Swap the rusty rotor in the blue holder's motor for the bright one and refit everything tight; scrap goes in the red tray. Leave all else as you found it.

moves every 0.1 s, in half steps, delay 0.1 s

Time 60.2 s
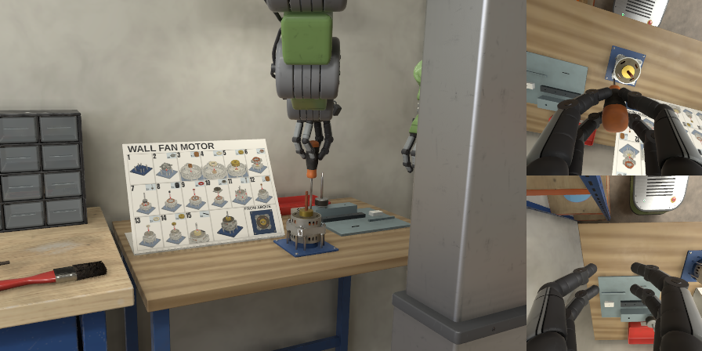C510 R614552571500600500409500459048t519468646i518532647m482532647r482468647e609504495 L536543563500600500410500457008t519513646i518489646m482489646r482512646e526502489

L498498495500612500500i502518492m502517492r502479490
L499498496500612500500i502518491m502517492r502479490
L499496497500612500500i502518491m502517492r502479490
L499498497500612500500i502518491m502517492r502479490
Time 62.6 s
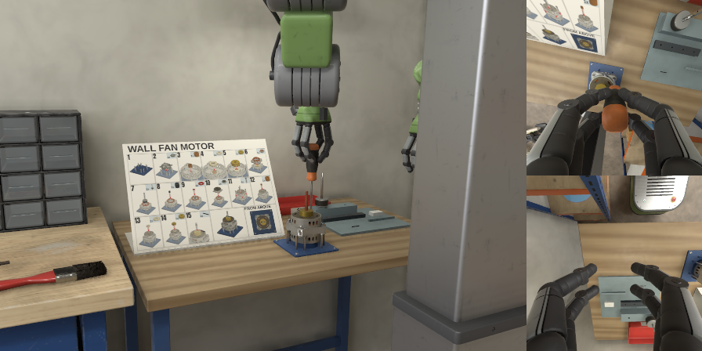C510 R614552571500600500409500459048t519468646i518532647m482532647r482468647e609504495 L535544563500600500583500555008t519513646i518489646m482489646r482512646e526490487

L499502496500452500500i502518491m502517492r502479490
L498502495500412500500i502518491m502517492r502479490
L498502495500392500500i502518491m502517492r502479490
L498502495500386500500i502518492m502517492r502479490
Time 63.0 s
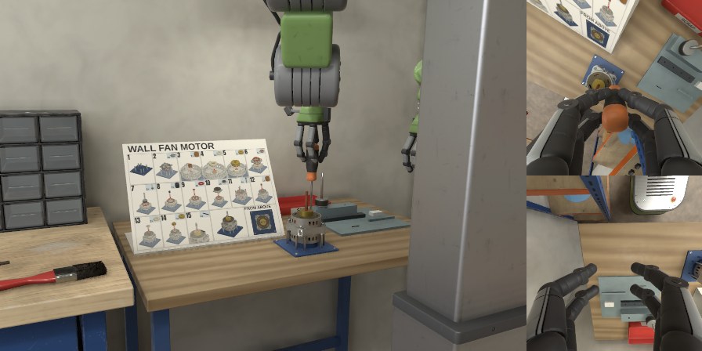C510 R614552570500600500409500459048t519468646i518532647m482532647r482468647e609504495 L535544563500600500544500590008t519513646i518489646m482489646r482512646e526493487

L499502496500386500500i502518492m502517492r502479490
L499502496500386500500i502518492m502517492r502479490
L498502495498386499500i502518492m502517492r502479490
L498502495498386499500i502518492m502517492r502479490
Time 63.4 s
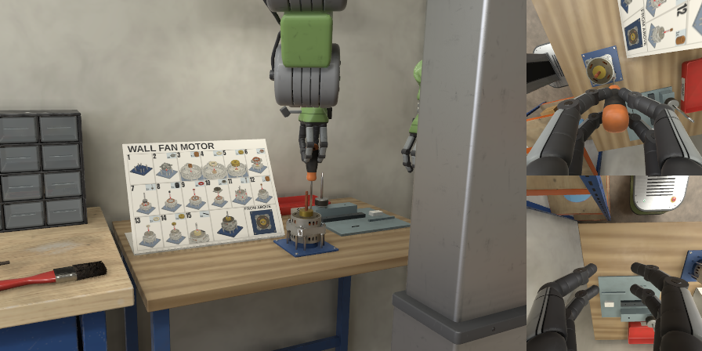C510 R614552570500600500409500459048t519468646i518532647m482532647r482468647e609504495 L535544563500600500464500593008t519513646i518489646m482489646r482512646e526497487

L499502496500384500500i502518492m502517492r502479490
L499502496500384500500i502518492m502517492r502479490
L499502496500386500500i502518492m502517492r502479490
L499502496500386500500i502518492m502517492r502479490
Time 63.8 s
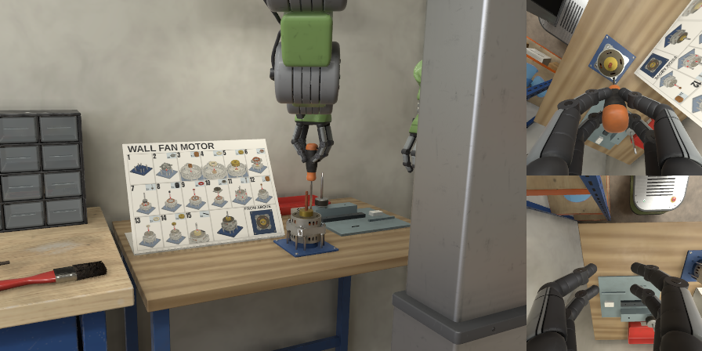C510 R614552570500600500409500459048t519468646i518532647m482532647r482468647e609504495 L535544563500600500407500536008t519513646i518489646m482489646r482512646e526500488

L499502496500386500500i502518492m502517492r502479490
L499502496500386500500i502518492m502517492r502479490
L499502496500386500500i502518492m502517492r502479490
L499502496500386500500i502518492m502517492r502479490
